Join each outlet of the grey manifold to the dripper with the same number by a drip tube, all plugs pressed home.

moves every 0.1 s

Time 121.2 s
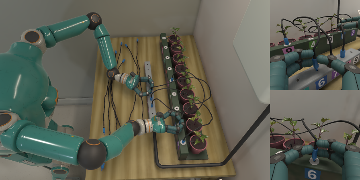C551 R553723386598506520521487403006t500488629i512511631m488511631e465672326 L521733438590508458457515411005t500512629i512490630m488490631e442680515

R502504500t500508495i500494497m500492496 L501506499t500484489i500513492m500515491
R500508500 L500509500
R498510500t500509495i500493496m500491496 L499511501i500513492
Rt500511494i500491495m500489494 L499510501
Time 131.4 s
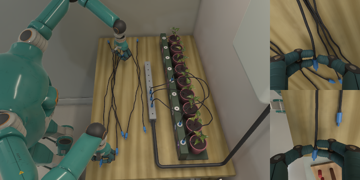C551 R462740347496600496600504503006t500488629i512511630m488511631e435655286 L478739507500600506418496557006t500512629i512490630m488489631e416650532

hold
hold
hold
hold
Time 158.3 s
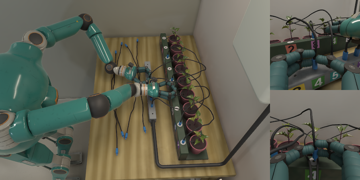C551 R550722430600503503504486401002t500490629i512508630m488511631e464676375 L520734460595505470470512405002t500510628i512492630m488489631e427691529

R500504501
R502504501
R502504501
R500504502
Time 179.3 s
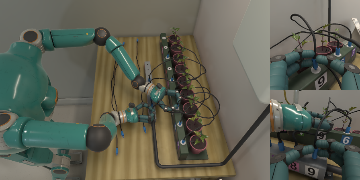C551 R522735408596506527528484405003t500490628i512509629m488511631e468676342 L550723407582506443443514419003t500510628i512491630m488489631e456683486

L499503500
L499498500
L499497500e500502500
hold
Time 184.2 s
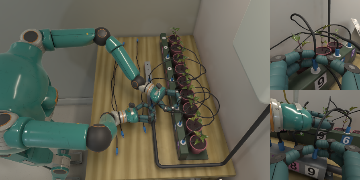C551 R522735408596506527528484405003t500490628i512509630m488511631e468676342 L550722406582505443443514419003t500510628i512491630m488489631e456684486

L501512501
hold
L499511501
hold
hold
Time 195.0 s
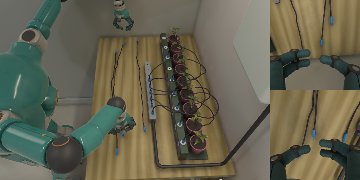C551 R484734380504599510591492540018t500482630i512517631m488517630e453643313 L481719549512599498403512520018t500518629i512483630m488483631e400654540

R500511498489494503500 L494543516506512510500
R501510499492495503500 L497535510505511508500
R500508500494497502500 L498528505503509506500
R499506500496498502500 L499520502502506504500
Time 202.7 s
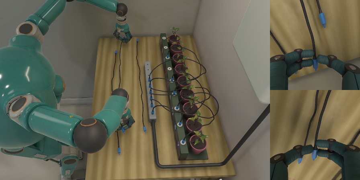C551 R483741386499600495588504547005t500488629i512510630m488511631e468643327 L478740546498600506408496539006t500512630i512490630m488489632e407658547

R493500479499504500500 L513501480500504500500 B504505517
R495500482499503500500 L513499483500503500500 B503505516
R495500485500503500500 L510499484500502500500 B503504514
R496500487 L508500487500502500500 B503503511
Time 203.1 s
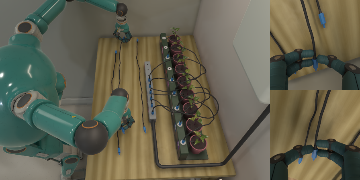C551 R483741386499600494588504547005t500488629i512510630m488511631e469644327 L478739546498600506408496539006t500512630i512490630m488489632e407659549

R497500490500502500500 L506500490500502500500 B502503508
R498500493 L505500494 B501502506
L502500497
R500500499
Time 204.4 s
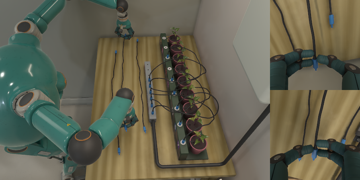C551 R488733386494600505593503538005t500488629i512510630m488511631e465647320 L482731546504600506402503522006t500512630i512490630m488489632e407657549

R520466503514514505500 L519464500499478491500
R521464505515515506500 L521462500499477490500
R522463507516515506500 L523461499500477489500e502483493
R523462509517516506500 L523460498500477488500e502483493
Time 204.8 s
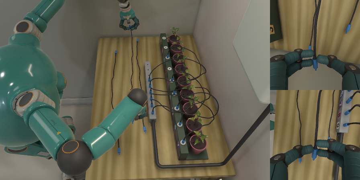C551 R497717389490595530599505516005t500488629i512510630m488511631e459648314 L492714546518598509403519487006t500512630i512490630m488489632e407651547

R522462511518516507500 L522460497500478488500e503483492
R521463513518516507500 L523460497500479487500
R520465516519516508500 L523462497500480487500
R519467518519516508500 L523464496500482487500
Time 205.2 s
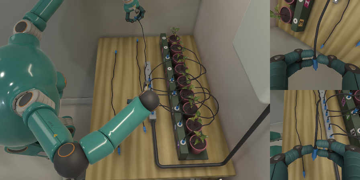C551 R506700396491581558599515494005t500488629i512510630m488511631e457648312 L502697545532593517417536458006t500512630i512490630m488489632e409644544

R518468521519516508500 L523466496499483487500
R517470523519516509500 L522468497499485488500
R516473525519515509500 L522470497499487488500
R514476528519515509500 L523473496499488487500e507490489
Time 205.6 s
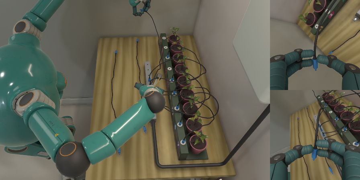C551 R514687407498561579592532478005t500488629i512510630m488511631e458648313 L513683543545586524436549441006t500512630i512490630m488489632e412640539

R512478531519515510500e504497505 L524477496498490486500
R511481534519514511500 L523480497497492486500
R510486539519514511500 L524485498496493485500
R508492542518515512500 L526491498494495484500
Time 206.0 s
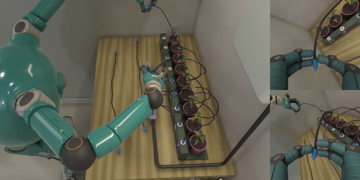C551 R519679421507540591581551471005t500488629i512510630m488511631e461648316 L522675542557578526454557432006t500512630i512490630m488489632e415638536

R506499547515517512500 L527499498491497482500
R504508551511519511500 L528507500488499480500
R501518551505520508500 L526518502486501480500
R499526548499521505500 L523526502485502480500t500497498e497525514
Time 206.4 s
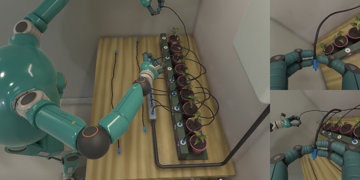C551 R522684445531528591560568458005t500488629i512510630m488511631e470649325 L536679541579560513473553420006t500512630i512490630m488489632e416646539

R497530542493521501500e523487546 L517530502485502481500t500496498m500505498e495526514
R496533534488522498500e520483553 L513531502485503483500i500503498m500505497e496529512
R496533527485522495500 L510530502487503485500t500495497
R498530522485521493500 L507527502489502487500i500504498m500506497
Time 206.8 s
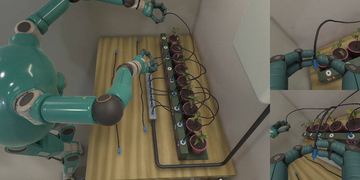C551 R521698459559541570544556430005t500488629i512510630m488511631e479642348 L542692542591541500482540410005t500512629i512490630m488489631e414658545

R498527518485520492500 L505524501490502489500i500503499
R498526515484519491500 L504524500490501491500t500497498i500502499m500504498
R498525513484519490500 L503522500491501492500t500498499i500501499
R499524513484519489500 L503521501492501492500
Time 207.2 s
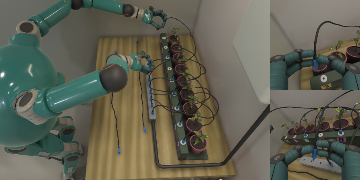C551 R520710465580545540527531409005t500488629i512510630m488511631e482640378 L544702542596528493484529406006t500512629i512490630m488489631e414670547

R499523512485518488500 L503520501493501492500
R499523511485518488500 L502520500493501493500t500497499
R499523510485518488500 L501517500493500494500
R498522509485517487500 L500517500494500494500i500502499
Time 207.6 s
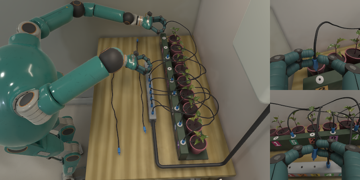C551 R520720469594534506505506400005t500488629i512510630m488511631e476648407 L545710542598517489486520403006t500512630i512490630m488489631e414682547

R498521508485516487500 L500516501494500494500e501520496
R499519507486514488500 L501514500495501495500e502516495
R500516506489512490500 L501512500496500496500e502512496
R500514505491509491500 L500511499496500497500e502510497
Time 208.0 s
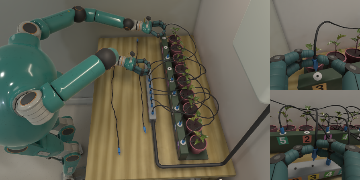C551 R520727471597516482484487402005t500488629i512510630m488511631e468665426 L545716542599509488487514402006t500512630i512490630m488489631e415690545

R500509503493507493500 L500506500497500498500e501507498
R499506502495505495500 L500504500498500499500
R500503501 L500502499499500499500
hold
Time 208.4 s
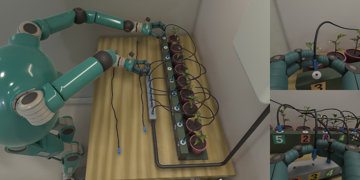C551 R520729472596509475477482404005t500488629i512510630m488511631e463673431 L545717542599507488487511402006t500512630i512490630m488489631e415692545

L500500500
hold
R500501500 L500501500500500499500
R499504500500500498500 L500504500499500496500
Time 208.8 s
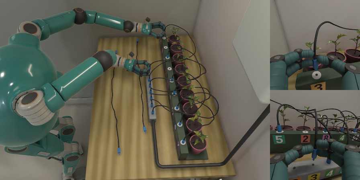C551 R520729472597509476477483404005t500488629i512510630m488511631e463673431 L545717542599505488487512401006t500512630i512490630m488489631e415693544

R498507500500500497500 L499508500498500494500
R498508500 L500509500499500495500
R500507500 L501507500
R501507499 L501506500
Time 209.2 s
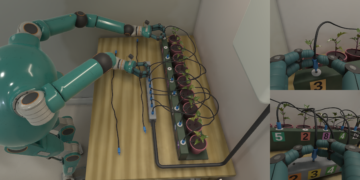C551 R519733471597506475477483404005t500488629i512510630m488511631e462677432 L545721542599500488488511401006t500512630i512490630m488489631e416697542

R502506499t500507496i500495497m500493496 L502505499t500496498i500503499
R503504500t500512493i500491495m500489494 L503504499t500493497i500505498m500507497
R502504500t500516489i500487492m500485491 L502504500t500492495i500506497m500508496
R500507500 L500507500
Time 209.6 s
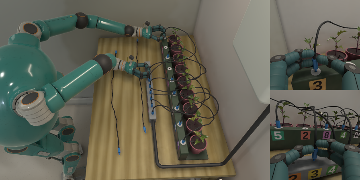C551 R520734471597506476477483404003t500490628i512509630m488511631e462678432 L546722541599499488488511401004t500511629i512490630m488489631e417698541

R498510500t500515490 L498510501t500492495i500506496m500509495
R498509500 L499509501t500490495i500507496m500510495
Lt500489494i500509495m500512494
Lt500488492i500510494m500513492
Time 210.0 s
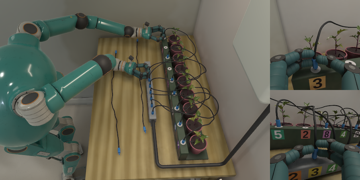C551 R520735471597506476477484404003t500490629i512509630m488511631e462680432 L545723541599499488488511401003t500510629i512491630m488489631e417698541

Lt500486491i500511494m500515492
R500507500 Lt500485490i500512493m500516491
hold
hold
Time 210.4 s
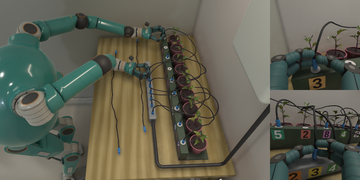C551 R520735472597506475477484404003t500490629i512509630m488511631e462680432 L545723541599499488488511401002t500510628i512492630m488489631e417699541

R499509500 L500508501
R499511500 L500510501
R499515500 L501514501
R499518500 L501518501
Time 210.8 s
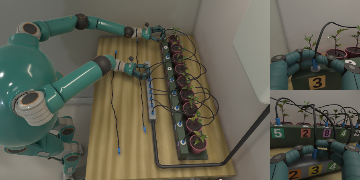C551 R520736472597505476477484404003t500490629i512509630m488511631e461681432 L545724541599498488488511401002t500510628i512492630m488489631e418699540

R500517500 L501520501
R500518499 L500517501
L500518501
R500517499 L501516501
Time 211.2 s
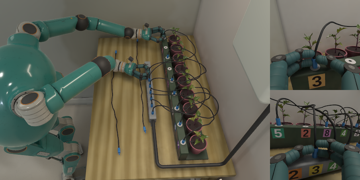C551 R520736472597504475476485404003t500490628i512509630m488511631e461682432 L545724541599497488488511401002t500510629i512492630m488489631e419700539

R500510499 L501510501
R500504499 L500503501
R500503499 L500502501
R500503499
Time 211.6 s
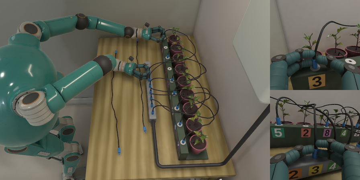C551 R520736472597506476477483404003t500490629i512509630m488511631e462680432 L545724541599500488488511401002t500510629i512492630m488489631e417699541

L500502501
hold
R500503499i500488493 Li500512492
R500502499t500510493i500492495m500490494 L500501501t500490493i500507495m500511493
R500501499t500500498i500501499m500499498 L500500501t500500498i500498498m500502497
R500500499t500493501i500507500m500506499 Lt500507501i500492500m500495499
R499500500t500492502i500508501m500507500 L499500501t500508501i500492500m500494499
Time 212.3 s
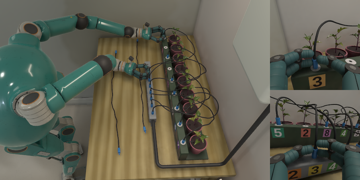C551 R520736472597506476477483404006t500488628i512510630m488511631e462680432 L545724541599500488488511401005t500512628i512490630m488488631e417699541

R494500502t500493501i500507501m500507500 L493499501t500508502i500493501m500494500
R487499503t500497501i500504501m500503501 L488498501t500504501i500497501m500497501
R482494503502499502500i500501500 L490493501502501501500t500501500m500499500
R482491502504497505500t500501500m500499500 L495487500505502503500
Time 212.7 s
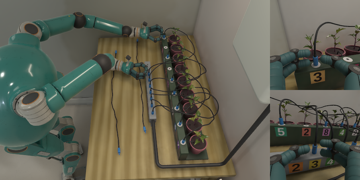C551 R516735472597507476477483404020t500481630i512518631m488518631e461678433 L542723542599500488488511401019t500519630i512483631m488483631e413698545

R487491500507493511500 L498486499512503506500t500499500
R491493498511490517500 L499489498517504508500t500499500
R493493496513488519500e523461471 L499490498519505509500
R493494496513487519500 L498490499520504509500
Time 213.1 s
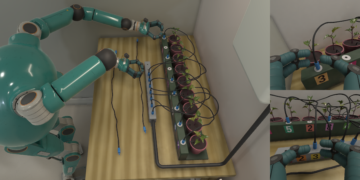C551 R510731472595531493494496400018t500482630i512518630m488517631e469662424 L541717541598514483480532408018t500518630i512483631m488483630e412686547

R492493496513486518500 L498489499521503509500
R492494494513485517500 L498490497521503509500
R492493493513484516500 L497486497522502509500
R492494492513484516500 L496486497522501509500
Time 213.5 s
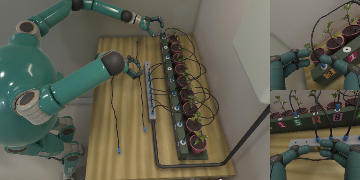C551 R506729471582553522515517403018t500482630i512518630m488517631e479651404 L540712541594532487471557424018t500518630i512483631m488483630e414670547

R491493490513483515500 L496485495522500509500
R491494488513481513500 L496483494522498508500
R491494486513480512500 L495482493523497508500
R491493484513480511500 L493482492523496509500
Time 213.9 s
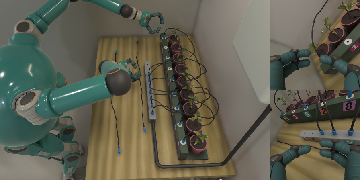C551 R502727467563560549532538413018t500482630i512518630m488517631e485648377 L538706540590543500465574443018t500518630i512483631m488483630e415654543

R490492480513479509500 L491480489523495509500
R489493476512478507500 L489480486523494509500
R488493471511477505500 L486479484523492509500
R488493465509475503500 L483478482523490509500
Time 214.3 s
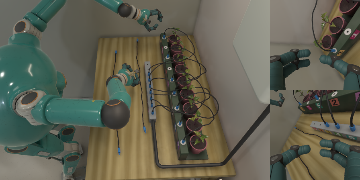C551 R496722457531553579553559439018t500482630i512518630m488517631e483653347 L532696534582550528457586471018t500518630i512483631m488483630e416641536

R488493457507474500500 L479480479520489509500
R488493451505475497500 L475482476517488510500
R488495445501475494500 L470487476514488511500e507484479
R488495443497476492500 L467492477510490512500e504487483
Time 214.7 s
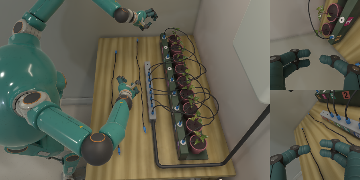C551 R489719436501547588574559467018t500482630i512518630m488517631e470657321 L521688525568550554448585487018t500518630i512483631m488483630e419631526

R490497442494478491500 L464499480505492512500e500486486
R491498442491479490500 L463503482502493512500e497489492
R493500441489480489500 L463510487498496513500e495499505
R494502442487481489500 L462516491495498515500e491503514
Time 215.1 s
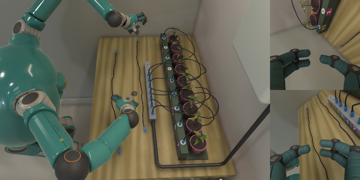C551 R484719410482558579589544487018t500482630i512518630m488517631e455654308 L504689518552558562435575486018t500518630i512483631m488483630e418627524

R495503444485482488500 L461521497493500516500e487503517
R495505445483483488500 L461526502492503516500e483503520
R496507446482485488500 L462530508490505517500
R497509451481486488500 L464533513489507518500
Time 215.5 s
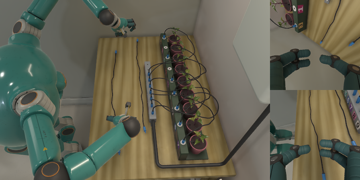C551 R481721384477579557597526502018t500482630i512518630m488517631e443655301 L486700519538576553418554481018t500518630i512483631m488483630e411629533

R498512456480487489500 L467537518488510519500
R498513461480488489500 L470539521487512519500
R498516468480489489500 L474540521487513518500
R499518474481491490500 L479539521487514517500e485519518
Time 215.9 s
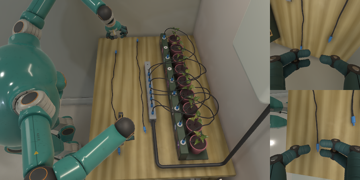C551 R480728366484595528598512515018t500482630i512518630m488517631e438655298 L473717527521592532404526489018t500518630i512483631m488483630e400637545

R499518481483492492500 L484537519488515516500
R499518486484494493500 L489534515488515514500
R500516492487495493500 L494529511490513512500
R500514497490496494500 L497523507492511510500
